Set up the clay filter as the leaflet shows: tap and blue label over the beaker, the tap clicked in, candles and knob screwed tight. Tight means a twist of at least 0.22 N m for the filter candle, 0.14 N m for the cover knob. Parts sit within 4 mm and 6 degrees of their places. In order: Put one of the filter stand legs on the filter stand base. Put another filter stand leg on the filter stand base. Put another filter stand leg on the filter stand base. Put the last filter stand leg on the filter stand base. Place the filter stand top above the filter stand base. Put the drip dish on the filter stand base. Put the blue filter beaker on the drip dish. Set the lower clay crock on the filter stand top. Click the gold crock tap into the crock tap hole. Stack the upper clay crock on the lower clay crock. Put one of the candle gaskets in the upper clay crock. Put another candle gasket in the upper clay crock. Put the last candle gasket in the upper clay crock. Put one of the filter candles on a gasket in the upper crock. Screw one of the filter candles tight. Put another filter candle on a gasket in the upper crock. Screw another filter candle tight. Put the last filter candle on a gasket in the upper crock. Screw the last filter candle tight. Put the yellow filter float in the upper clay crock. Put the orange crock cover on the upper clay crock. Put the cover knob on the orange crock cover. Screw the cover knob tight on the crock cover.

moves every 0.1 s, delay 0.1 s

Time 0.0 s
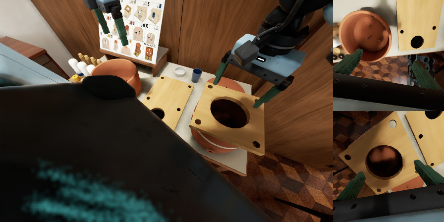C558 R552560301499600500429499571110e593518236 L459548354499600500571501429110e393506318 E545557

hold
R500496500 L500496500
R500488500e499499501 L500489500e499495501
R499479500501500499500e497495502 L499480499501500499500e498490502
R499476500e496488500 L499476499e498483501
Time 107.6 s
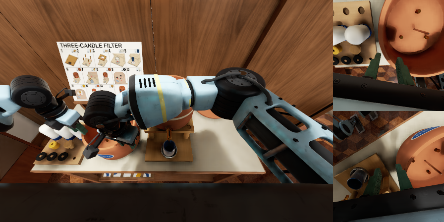C551 R467605290500600500404500528033e544545294 L414605305500600500596500471034e363545245 E500551

B535506500
B520504500
R501499497
hold
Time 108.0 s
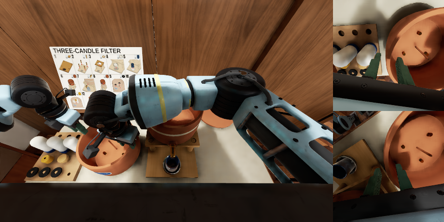C551 R467605290500600500404500528033e544545296 L414605305500600499596500471034e363545247 E500551

hold
hold
hold
hold
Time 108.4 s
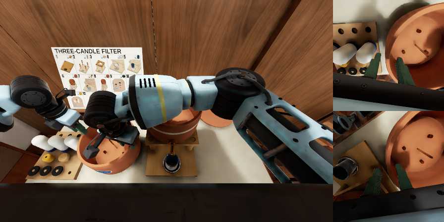C551 R467605290500600500404500528033e544545297 L414605306500600500596500471034e363546248 E500551

hold
hold
hold
R501506503 L500504504
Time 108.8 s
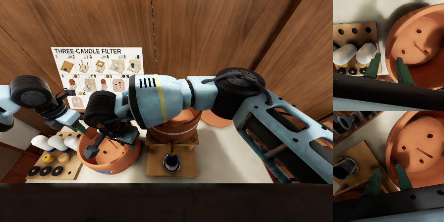C551 R467605290500600500404500528033e544545297 L414605306500600500596500471034e363546248 E500551

R502512504 L501508506
R502516504 L501514506
R501517504 L500519505
R501514502 L500519503
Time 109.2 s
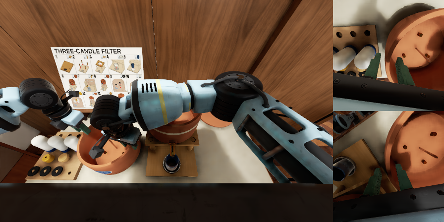C551 R468610291500600500404500528033e544547297 L414610308500600499596500471034e363547250 E500551

R500510500 L500514501
R500506500 L500507500
hold
hold
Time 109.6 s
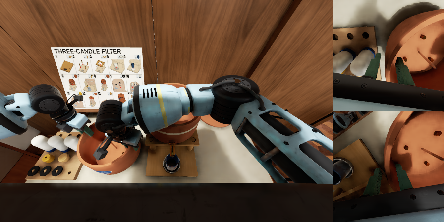C551 R468614292500600500404500528033e544550297 L414615308500600500596500471034e364549251 E500551

R500499500500500500467 L500500500500500500466
hold
hold
hold
hold
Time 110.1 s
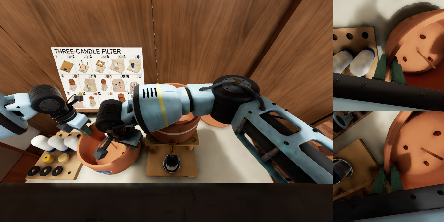C551 R468614292500600500404500528011e544550297 L414615308500600500596500472012e364549251 E500551

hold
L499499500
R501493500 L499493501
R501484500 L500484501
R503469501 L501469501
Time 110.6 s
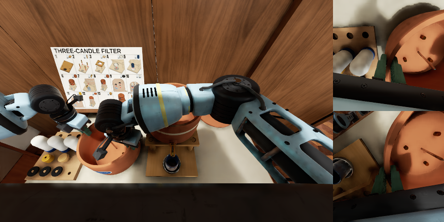C551 R468612291500600499404500528011e545549297 L414613308500600499596500472011e364548250 E500551

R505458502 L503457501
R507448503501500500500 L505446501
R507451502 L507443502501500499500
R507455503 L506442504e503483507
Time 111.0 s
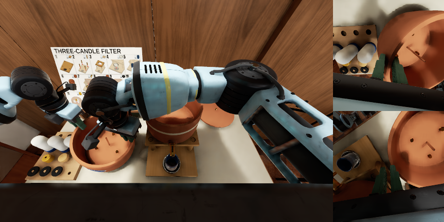C551 R470594293500600500404500528002e546541298 L416597308499600499596500471017e364545252 E500551

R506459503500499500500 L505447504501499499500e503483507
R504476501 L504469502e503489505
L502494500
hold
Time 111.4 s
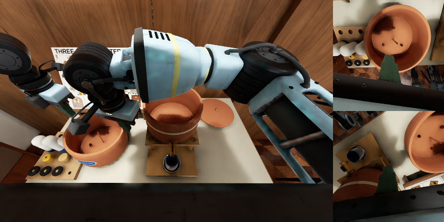C551 R472581294500600501404499527000e549532298 L418582309499600499596500472000e365540255 E500551

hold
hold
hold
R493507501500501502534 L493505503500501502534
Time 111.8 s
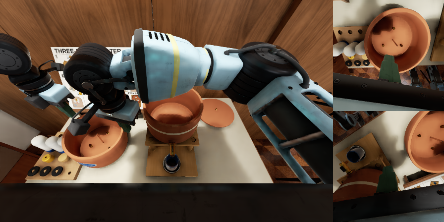C551 R472581294500600500404500527000e549533298 L418582309500600499596500473000e366539254 E500551

R484516502500502503500 L485510506500502504500
R476523503499502505500 L477515508500502505500
R471527503499503506500 L472518510500503506500
R472531503500503506500 L473521510500503506500
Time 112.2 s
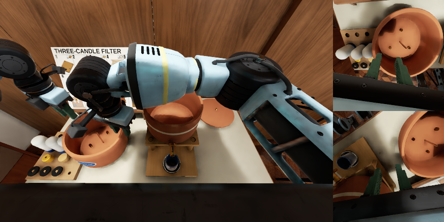C551 R462591295493600499405494531034e543539297 L408588313493600499595507469034e365541253 E500551

R475531502500502506500 L478522508500502505500
R483528502500502504500 L485521505500501504500
R490522501 L491517502
R495512500 L497509501
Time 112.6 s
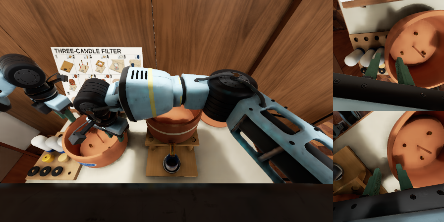C551 R454603296488599499406489533034e538546295 L401597315487599499594512467034e364544252 E500551

R499503500500500501500 L499503500
hold
hold
R499505501 L500504501
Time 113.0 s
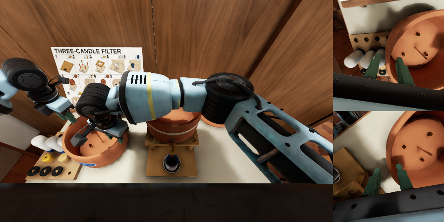C551 R454604296487599499406488533034e538547295 L401598315487599500594512467034e364544252 E500551

R499511501 L499510501
R498517501 L499516501
R497520501 L498518501
R497521501 L497520501
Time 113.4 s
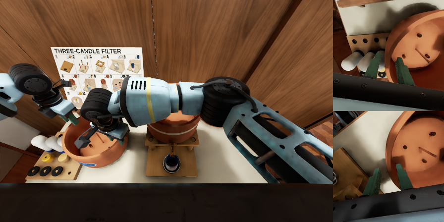C551 R453609296487599499407488533034e538549295 L401603316487599499594512467034e365545252 E500551

R498520500 L497519501
R498516500 L499515500
R498512500 L499511500
R499506500
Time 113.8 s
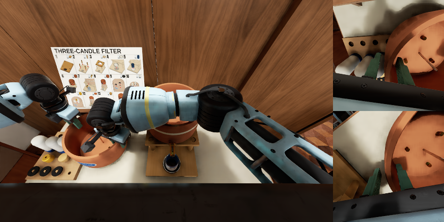C551 R452617296487599499407488533034e536554294 L400610316487599500594512467034e365548252 E500551

hold
L500500500
R500500500501500500466 L500500500500501500466e499496499
hold
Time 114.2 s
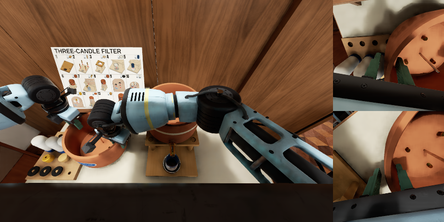C551 R452618296487599500407488533034e536555294 L399611316487599500594512467034e365548252 E500551

hold
hold
L500500500500500500500
hold
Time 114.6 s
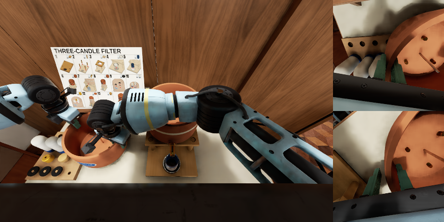C551 R452618296487599500407488533031e536555294 L399611316487599500594513467012e365547252 E500551

hold
hold
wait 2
R502498500 L500499500
R504496500 L502497500500501499500
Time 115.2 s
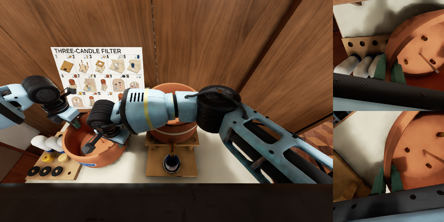C551 R452618296487599500406488532012e536555294 L400611316487599500594513468012e365547252 E500551

R507491500499501498500 L505495500500501498500
R511484501500502496500 L508492499500501496500
R513479501500502495500 L510488499500501495500
R514475501501502494500 L512489499501501494500
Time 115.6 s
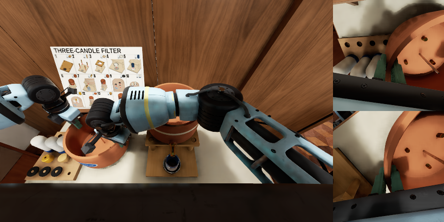C551 R454616295491600499406491532011e536553293 L402611315490600499594509468012e365547252 E500551

R514478501501502495500 L511492500501502494500
R511484501501502496500 L509494500501502496500
R508488501 L506495499500501498500
hold
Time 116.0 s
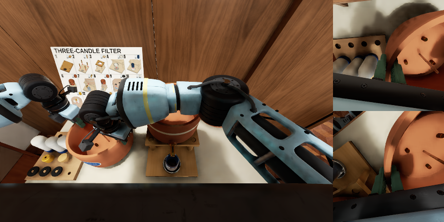C551 R459609295500600500405500531011e536548294 L407610315500600500595500468012e365547251 E500551

R501493502501502501500
hold
hold
R504488502 L502490500
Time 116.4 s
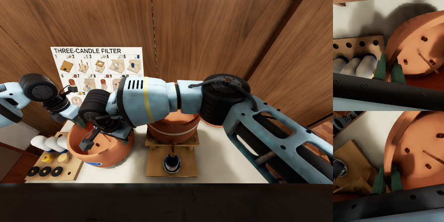C551 R460609295501600499405501531011e537547294 L407610315501600500595499468012e365547252 E500551

R507480502 L505482500
R510470504501502501500 L508471501
R513462505 L510464501
R514457507 L512458503501501501500
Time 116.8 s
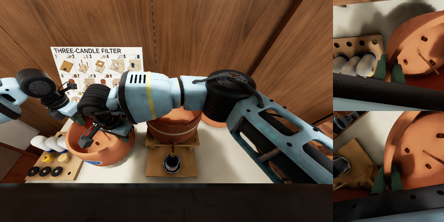C551 R462603296501600499405501531011e539544295 L410604316501600499595499468012e365546253 E500551

R514454507501502501500 L511456503
R512452509501501501500 L509454505501501501500e505484510
R509452511 L507454506
R508452511 L506453507502501501500
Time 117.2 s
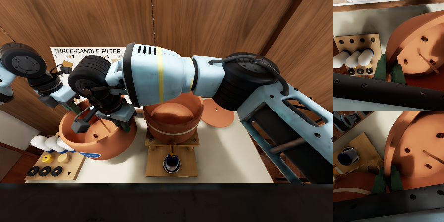C551 R467586298501600499405501530011e544535297 L415587317501600499595499470012e367541257 E500551

R507452511 L505453507
R507451512501502501500 L505453507502501501500
R507451511e504470495 L505453507e510480511
R507451511501502501500e505466492 L505453507502501501500e509474509
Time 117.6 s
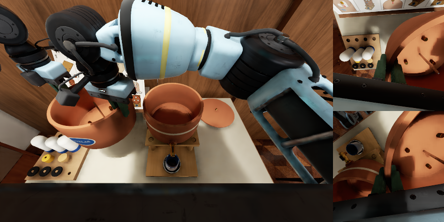C551 R470566303501600499404501529011e546523295 L417567322501600499596499471012e372533264 E500551

R508451510e504462489 L506453506e511470508
R514455510501501501500e511466491 L511457505502501501500e514467506
R521460511e517476495 L518462506502500501500e517466507
R530468511e526482498 L528470506e520469510
